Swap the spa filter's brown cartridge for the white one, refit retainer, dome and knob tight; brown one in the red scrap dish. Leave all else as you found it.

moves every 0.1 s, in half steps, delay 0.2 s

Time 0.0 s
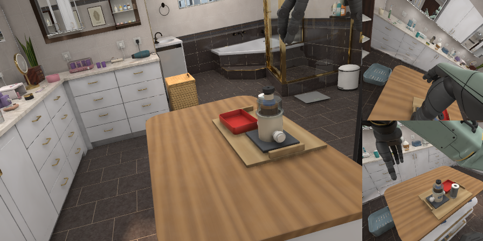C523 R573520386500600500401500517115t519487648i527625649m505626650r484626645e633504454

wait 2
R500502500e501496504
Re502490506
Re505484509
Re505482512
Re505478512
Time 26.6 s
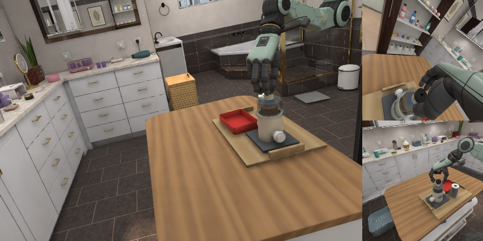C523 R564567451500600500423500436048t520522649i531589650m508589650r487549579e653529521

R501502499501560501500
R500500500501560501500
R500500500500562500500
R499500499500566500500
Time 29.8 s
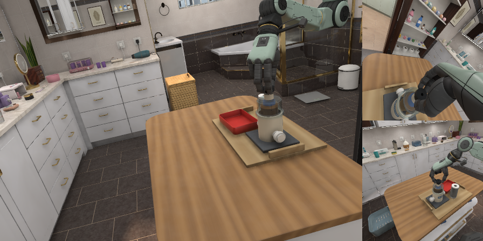C523 R564567451500600500449500414030t520531648i531579650m508580649r486551568e647528520

R499500499500426500500
R500500497501422499500
R500500497501416499500
R500500497500412497500t499512497r500501499
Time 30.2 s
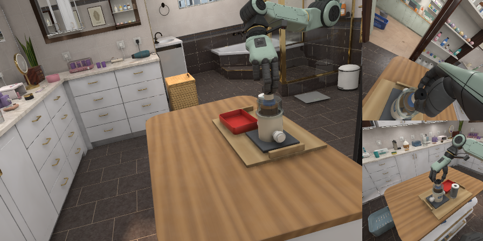C523 R564567451499600500500500400030t521531649i531579650m508580649r486551568e634524516

R500500497500412497500
R500500497501412499500t499511497i499496499m500497499
R501498499501442499500t499504500i500498500m500499500
R501498499501482499500t500499500i499500500m500501500r500499501
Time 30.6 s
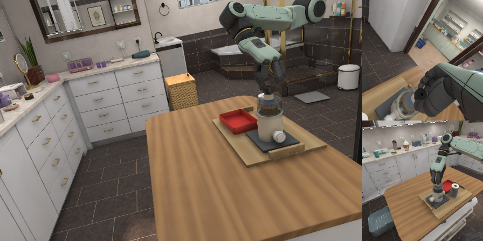C523 R564567451499600499561500421030t521531648i531579650m508580649r486552567e617515507

R501500499501530499500i500501500
R501500499501568499500t500499500m500501500
R503500500501586499500i500501500m500502500
R503502500500588500500t501499500i500502500m500503500
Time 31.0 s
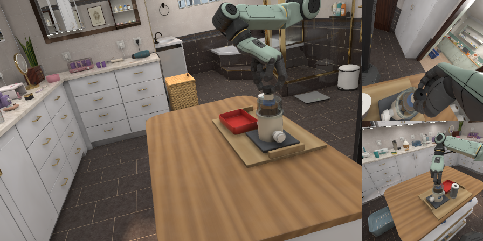C523 R563567451500600500562500421033t520529649i531581650m508581649r486551568e620517509

R503502500501586501500t500495500i500506500m500506500r500499502
R503502500501582501500t499493499i500507500m500507500r500499506
R503502500500578500500t499495500i500506500r501497508
R501502501500574500500t499498500r501498508
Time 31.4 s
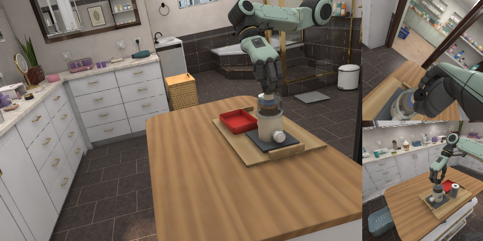C523 R564566451500600500501500400041t521525649i531585650m508585649r486550569e637525517

R501502501501568501500r500499506
R503502500501564501500m500501501
R501500499501564501500t500501500
R500500500501562501500
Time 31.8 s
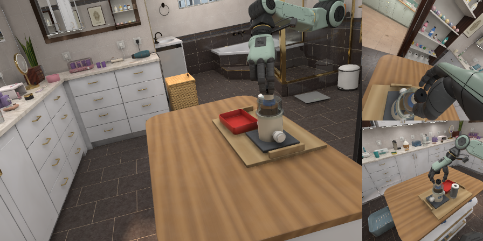C523 R564567451501600500449500414048t520522649i531589650m508589649r486548578e649528520

R500502500501560501500
R500502500501562501500
R500500500501562501500
R500500500501560501500
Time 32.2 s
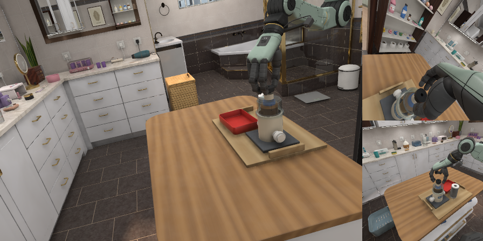C523 R564567451501600500416500446048t520523649i531589650m508590650r486548579e654529521

R500500500500560500500
R501500499500562500500
R500500500501566501500
R500502500503570500500
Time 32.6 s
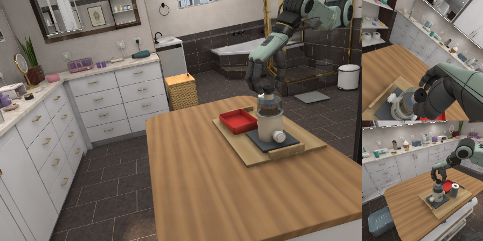C523 R564567451500600499401500485048t520523649i531589650m508590650r486548579e653529518

R500500500501574499500t500503500i500497500m500497500
R499500499501578499500t500506500i500494500m500493500
R500500497501580499500t500510500i500491500m500490500
R501500499501552499500t500511500i500490500
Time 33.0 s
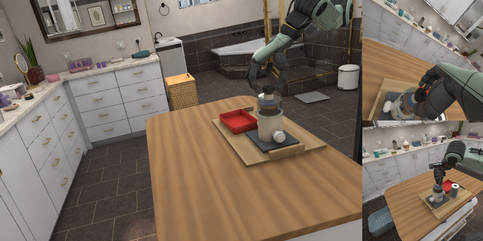C523 R564567451499600499410500544045t520524649i531588650m508589650r486548579e646525506

R500500500501512499500t500503499i500498500m500498499
R501500501500466497500t500505498i499499499m500497498r500501497
R503500503500430497500t501509497i499498498m500495497r501500496
R501498501500418500500i499496499m500495498
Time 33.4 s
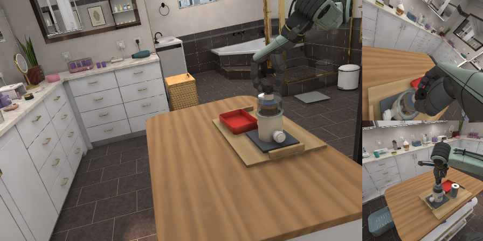C523 R564567451500600500424500565032t520531649i531581650m508582650r486548579e643524502

R500498500499422501500t499509498r500500497
R499498501499426501500t499509498i500495499m500494498r500500497
R499498501499430501500t499510498m500494499r500500497
R500498500499436501500r500501497
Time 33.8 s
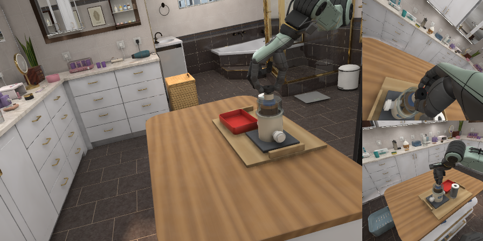C523 R564567451501600500401501513030t521532648i530581650m508582649r487548574e651528515

R500498500499438501500r500501497
R500498500499438501500
R500498500499440499500t499511498r500501497
R499498499499440499500
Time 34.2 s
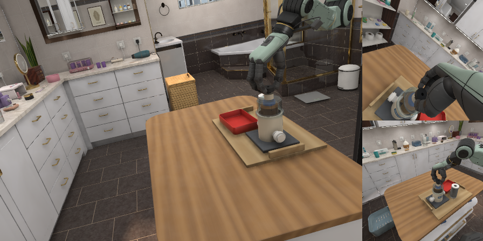C523 R564567451500600501405500470030t520532648i531580649m508581650r487549571e654529520

R497498500499438501500
R499498501499438501500r500502499
R499500499500438500500
R499500499499438499500
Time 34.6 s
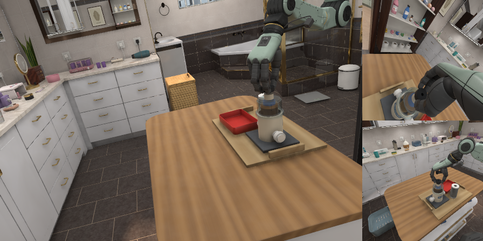C523 R564567451500600500433500426030t520532648i531580649m508581650r487550568e651529521

R499498499499434499500
R499500499500428500500
R499500499501424499500
R499500499500420497500
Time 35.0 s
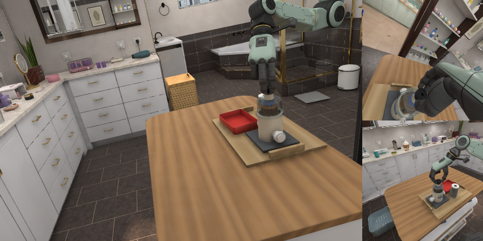C523 R564567451500600500469500405030t520531649i531579649m508581650r487552568e644527519

R497500497500414497500
R499500499501412499500
R500500497501412499500
R500498497501418499500t499508498i499498500m500497499
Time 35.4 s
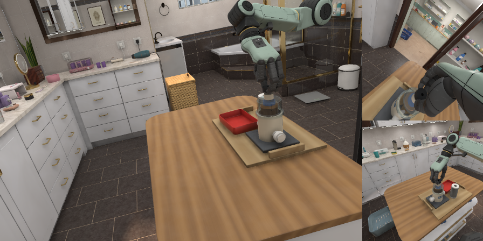C523 R564567451499600500537500407030t521531649i531580649m508580650r487552568e624520511

R500498497501452499500t500502500i500499500m500499500
R500500497501496499500t500499500i500501500m500501500
R501500499501542499500
R501500499501576499500t499499500i500501500m500501500
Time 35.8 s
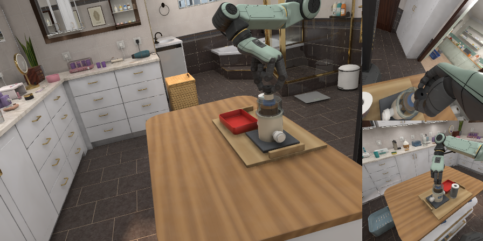C523 R564567451500600500574500433031t522531649i531580649m508581650r487552568e615514506

R503500500500588500500i500501500m500502500
R503500500500590500500t500498500i500503500m500504500
R503502500500586500500t500494499i500508500m500508500r500498504
R503502500500580500500t499493499r500499506
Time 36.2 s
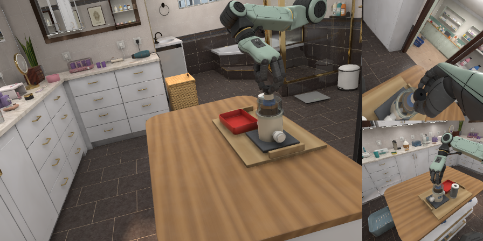C523 R564566451500600500528500404035t520528649i531582649m508582650r487552568e630523514

R503502500500576500500t499495500r500499506
R500500500501572501500t500499501r500499506
R500500500501566501500r500498505
R501500499500564503500t500501500r500498505
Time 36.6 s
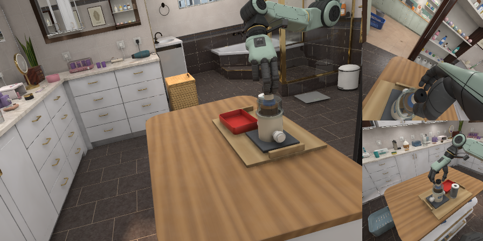C523 R564567451501600500469500405049t520522648i531589649m508590650r487551574e645527519

R503502500500564503500
R501502501500562500500
R500500500500560500500
R500500500501560501500
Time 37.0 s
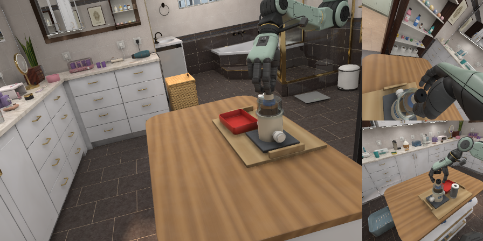C523 R564567451500600500428500431048t520523649i531589649m508590650r487548579e653529521

R500502500501560501500
R501502499500562500500
R501500499501562499500
R500500500503564500500
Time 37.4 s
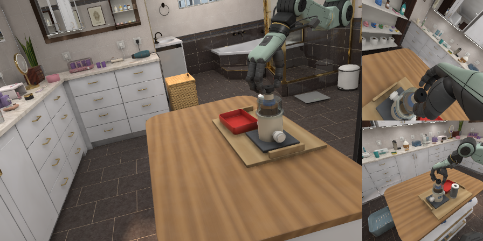C523 R564567451500600499404500471048t520523649i531589649m508590650r487548579e654529520

R499500499503568500500
R499500499501572499500t500501500m500499500
R500500500501578499500t500504500i499497501m500495500
R501500499501582499500t500508500i499494501m500492500
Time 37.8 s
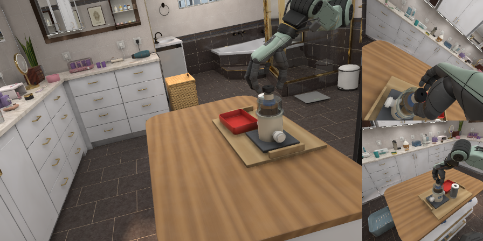C523 R564567451500600500402500521048t520523649i531589649m508590650r487548579e649527511

R501500499501572499500t500510500i500490500m500490500
R500498500501540499500t500510500i500494500m500494500
Rt500504500i500494500m500499500
Rt500501500i500499500m500497499
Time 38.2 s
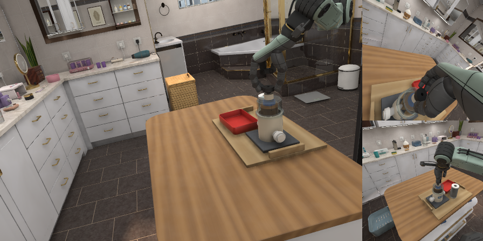C523 R564567451500600500427500569033t520531649i531582650m508582651r487548579e642523500

Rt501506498i500497499m500495498r500500499
Rt501509498i499496499m500494498r500500496
hold
R500500500500498500500t500510498i499495499m500494499r500500496
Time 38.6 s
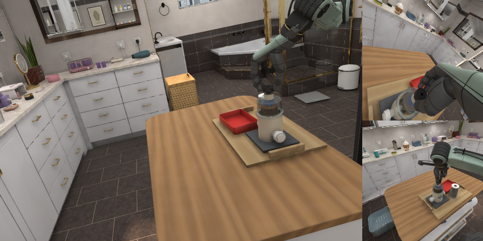C523 R564566451500600500428500570031t520531649i531580650m508581650r487548579e641523500

R500500500500494500500r500500497
R500500500500468500500r500500497
R500500500500434500500r500501497
R500500500500420500500t501511498m500494498r500501497
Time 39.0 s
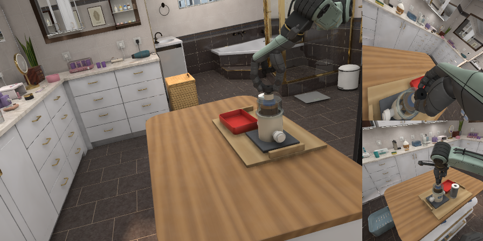C523 R564566451500600500425500566030t520531649i531580650m508580651r487548574e643524502

R500500500499422501500t501512497i500495499r500501497
R500500500497426500500t501513497i499494499m500493498r500501497
R500500500497430500500t500514496i499494498
R500500500499434501500r500501498
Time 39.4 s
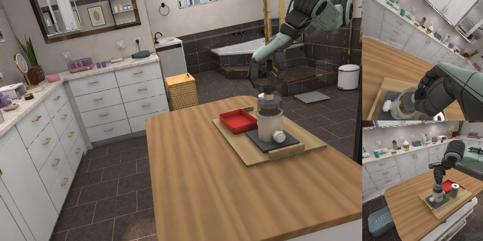C523 R564566451500600501402500521030t520531649i531580650m508580650r487549571e649527512

R501500499499438501500r500502499
R501500499499440501500
R500500500500440500500
R499500499500438500500
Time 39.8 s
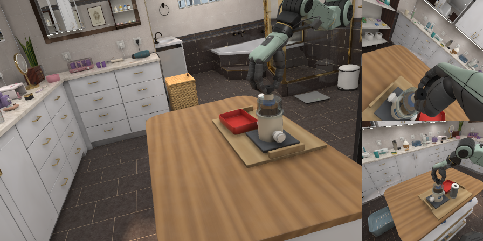C523 R564567451500600500406500466029t520531648i531580650m508580650r487551568e654529521

R499500499499440499500
R500500500499440499500
R500500500500438500500
R499500499500436500500
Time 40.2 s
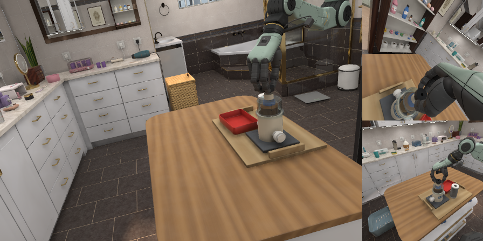C523 R564567451500600500431500427029t520531648i531579650m508579650r487552568e651529521

R499500499499434499500
R500500500500428497500
R500500500501424499500
R500500497501420499500
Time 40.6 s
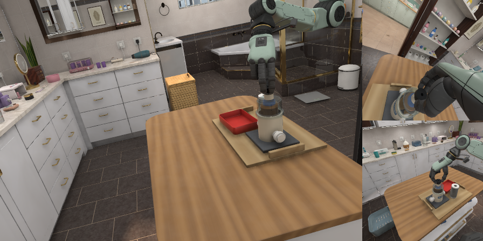C523 R564567451500600500475500403029t520531648i531579650m508579650r487552568e641526518

R500500497501416499500
R500500500501414499500
R500500500501412499500
R500500497501416499500t500510498i500496499m500496498
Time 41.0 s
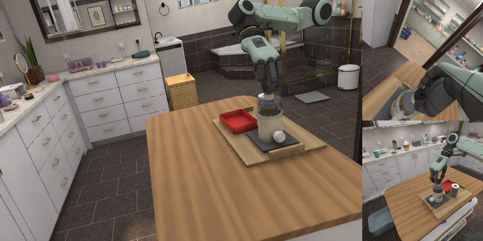C523 R564566451499600500528500404029t520531649i531579649m508579650r487552568e628522513

R500500497501450499500t500503500i500499500m500498500
R501500499501492499500t499500500i500501500m500501500
R501500499501538499500t499500500
R500500500501574499500t499500500i500501500m500501500
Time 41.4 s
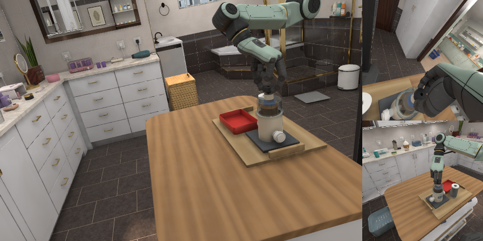C523 R564566451500600499574500432031t522530649i531580650m508579650r487552568e615514506

R501500501500588500500t499500500i500501500m500502500
R504502502500588500500t500498500i500503500m500504500
R503502500500586500500t500494499i500507500m500508500r500498503
R501502499501580501500t500491499i500507500m500509500r500499506
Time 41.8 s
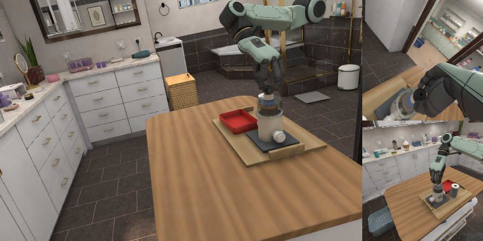C523 R563566451500600500529500404034t520528649i531581650m508581650r487552568e630523514

R501502499501576501500t500495500i500505500m500506500r500499506
R501500501500574500500t500499500r500499507
R501500501500568500500i500501500r500498505
R501500501501564501500r500498505
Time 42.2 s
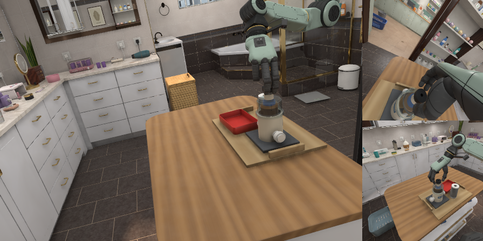C523 R564566451501600500470500405049t520521648i531589650m508590650r487551574e644527519

R500500500501564501500
R501502499501562501500
R501502499501560501500
R500500500501562501500
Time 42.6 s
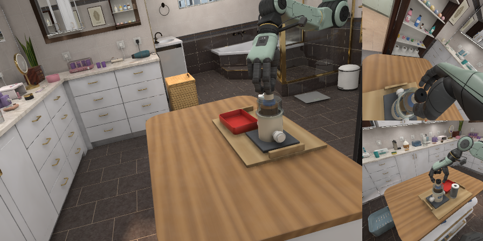C523 R564566451501600500428501430048t520522648i531589650m508590650r487548579e652529521

R500500500501562501500
R500500500501562501500
R500500500501562501500
R500500500500564500500
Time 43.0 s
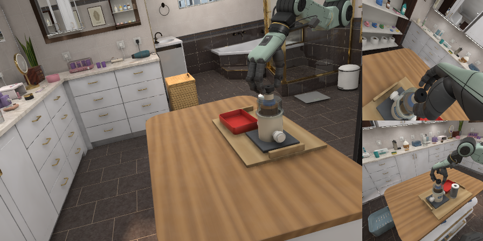C523 R564566451500600500405500470048t520522648i531589650m508590650r487548579e654529519

R500500500500570500500
R499500499501574499500m500498499
R500500497501578499500t500504500i500496500m500495499
R501500499501582499500t500507500i500493500m500492499
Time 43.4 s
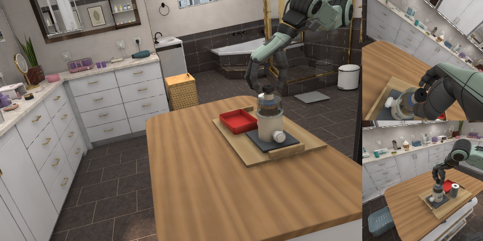C523 R564566451500600499401500514048t520522648i531589650m508590650r487548579e651528514

R500500500501570499500t500510500i500490500m500490500
R500500500501536499500t500510500i500494500m500496500
R501500501503494497500t500504500i500495500m500501500
R501500501501450499500t500499500i499500500m500498500
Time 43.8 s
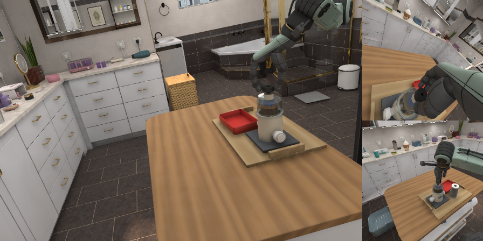C523 R564566451499600499427500568033t520530648i531581650m508582650r487548579e642523500

R501500501500424500500t500503499i499497499m500495499r500500499
R503500503500420500500t500509498i499495499m500493499r500500496
R501500501500424500500t500512497i499493498m500495498
R500500500499428501500t499513497i499492498m500494498r500500496
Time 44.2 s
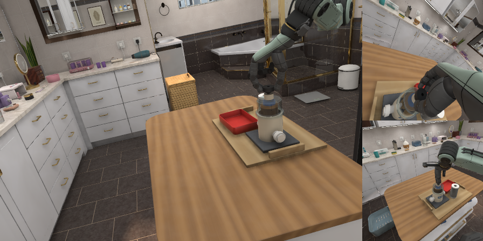C523 R564566451500600500406500535032t521530649i531581650m508581650r487548579e649527510

R500500500499432501500r500500497
R500498500499436501500r500500497
R500498500497438500500r500500497
R499500501497438500500r500501497
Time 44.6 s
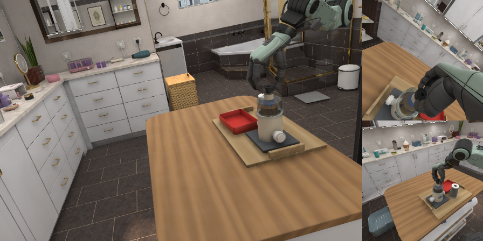C523 R564566451500600501401500483030t520531648i531580650m508580650r487548574e654529519

R499500501500438500500
R500498500500438500500r500501497
R500500500500438500500
R499500501497438500500
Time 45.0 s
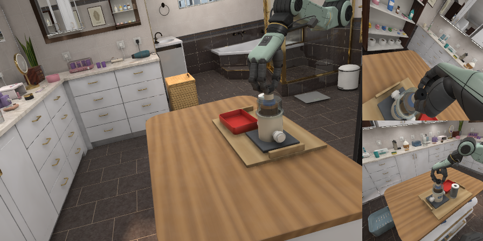C523 R564566451500600501420500440030t520531648i531580650m508580650r487549571e653529521

R499498501499438499500t499512497r500502498
R499498499500438500500
R499500499500432500500
R497500500499426499500
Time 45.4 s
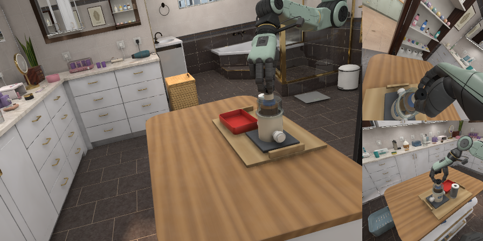C523 R564566451500600500456500410030t520530648i531579650m508580650r487551568e646528519

R497500500500422497500
R499498499501418499500
R499500499501414499500
R499500499501412499500i500495499
